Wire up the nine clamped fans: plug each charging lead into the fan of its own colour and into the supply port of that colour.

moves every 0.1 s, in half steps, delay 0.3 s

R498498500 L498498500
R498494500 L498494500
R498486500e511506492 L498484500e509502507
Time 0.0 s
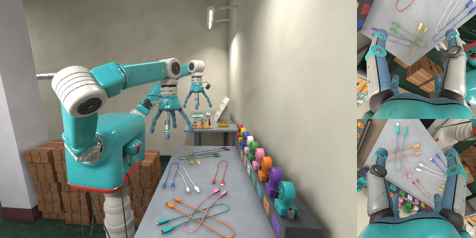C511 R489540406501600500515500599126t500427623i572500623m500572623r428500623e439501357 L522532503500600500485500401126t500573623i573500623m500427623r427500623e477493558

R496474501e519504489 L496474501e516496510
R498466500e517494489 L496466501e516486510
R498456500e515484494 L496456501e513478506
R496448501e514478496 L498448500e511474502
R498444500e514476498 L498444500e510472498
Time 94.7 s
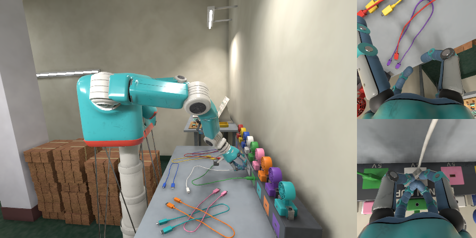C511 R574602453571571497556447564005t500488618i515500622m500506615r498500615e513513411 L538586543500600500400500492026t500520611i596500608m500480611r404500609e500499595

hold
hold
hold
hold
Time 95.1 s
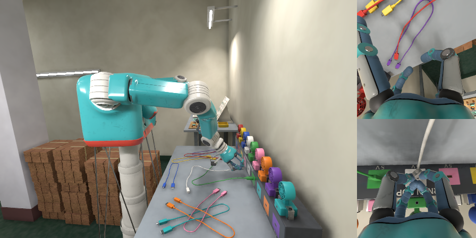C511 R571602454571570497556447564005t500488619i516500622m500506616r498500615e513513410 L538586543500600500400500492026t500520611i596500608m500480611r404500609e500499595

hold
R480482503
R460466506
R436458509498502500500e504458500
R416460512496506500500e502464508
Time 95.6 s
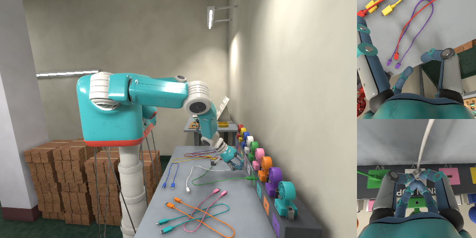C511 R571602454571571497556447564005t500488619i516500622m500506616r498500615e513513410 L538586543500600500400500492026t500520611i596500608m500480611r404500609e500499595

R406490510494508500500e499490518
R404522506496508500500t500521484i464500466m500475478r521500479e495520526
R420536503496506500500t500524481i461500461m500472474r524500475
R440538501t500526477i459500454m500470468r527500469
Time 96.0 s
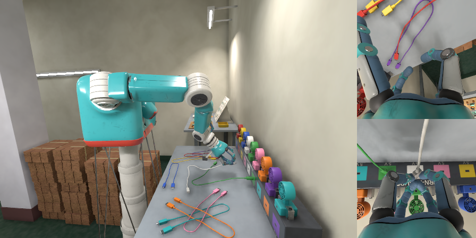C511 R558595456571571495557448564005t500488619i516500622m500506616r498500615e514505410 L538586543500600500400500492026t500520611i596500608m500480611r404500609e500499595

R466538499t500525480i460500458m500471472r525500473
R488536501t500520485i465500467m500476480r520500480
R498530500t500518488i467500472m500479484r517500485
R500522500t500517488i468500473m500480485
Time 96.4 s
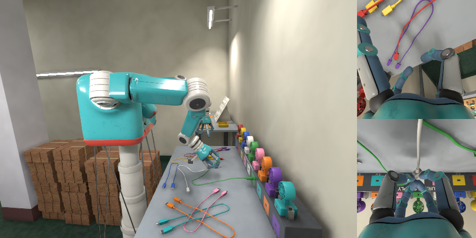C511 R541603456570570490560450563005t500488619i516500622m500506615r498500615e512513415 L538586543500600500400500492026t500520611i596500608m500480611r404500609e500498595

R498510500t500511493i476500482m500488492r508500493
Rt500497501i495500495m500506503r490500503
R498498500t500486504i510500501m500519507r476500508
Rt500484505i512500501m500520507r476500508
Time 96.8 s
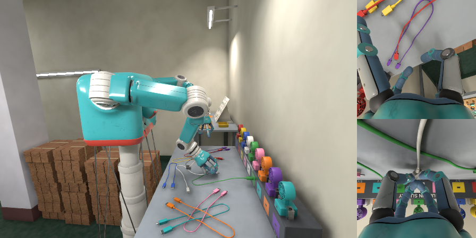C511 R540609456570570489560450563005t500488619i516500622m500506616r498500615e511518415 L538586543500600500400500492026t500520611i596500608m500480611r404500609e500498595

Rt500485504i513500502
Rt500493502i508500501
Rt500496501i503500501
R498496500
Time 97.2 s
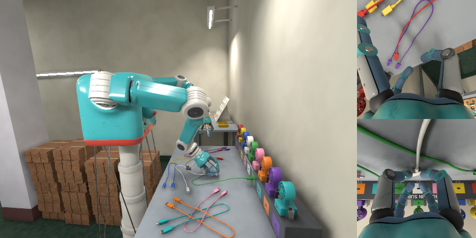C511 R540609456570571490560450563034t500475623i524500622m500522622r478500622e511518415 L538585543500600500400500492026t500520611i596500608m500480611r404500609e500498595

R498488500e504486502
R498476500t500497501i499500500
R500462500t500499500
R500452500t500505500i496500500m500497500r503500500
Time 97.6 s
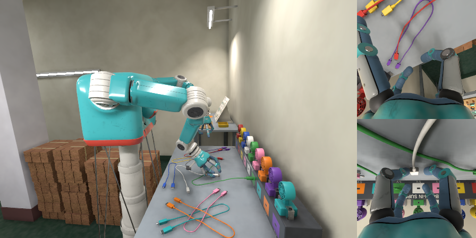C511 R540609456570571490560450563041t500473623i528500623m500527623r473500623e511518415 L538585543500600500400500492026t500520611i596500608m500480611r404500609e500498595

R500448498t500512496i485500495m500485495r515500495
R500450500t500504500i497500500m500497500r503500500e504460498
R500468500t500512495i483500493m500483493r516500493
R498488500t500497502i505500502m500505502r495500502
